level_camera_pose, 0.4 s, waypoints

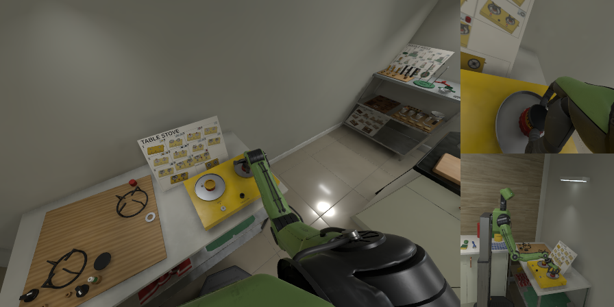R 91 682 519, 0 100 0, 2 0 100, 28, tips 16 17 107, 16 76 108, 6 45 63, -10 43 55. Base. Head -18 48. Camera 1614, 0 74 67, 100 0 0
R523671380500600500502500600028t500500500i500500500m500500500r500500500 B500500500 E500500

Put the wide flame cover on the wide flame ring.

R523667380500600500502500600031t500498501i500503500m500499506r500499505
